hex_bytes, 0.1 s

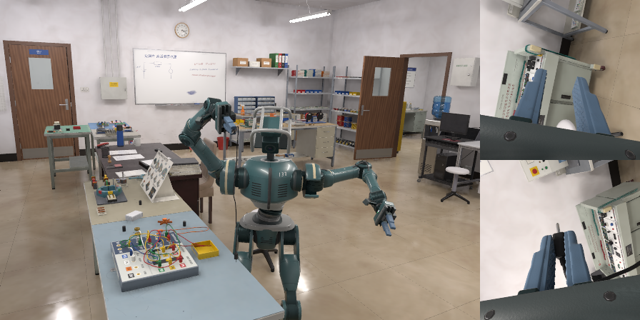R -22 188 1257, 39 31 -87, -2 94 33, 12. L 641 613 1381, -7 35 -93, -17 92 36, 30. Base. Camera 846, 1 23 97, 100 -2 0

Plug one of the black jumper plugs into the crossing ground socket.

800800800800800800FFF800800800800800800BAB800800800
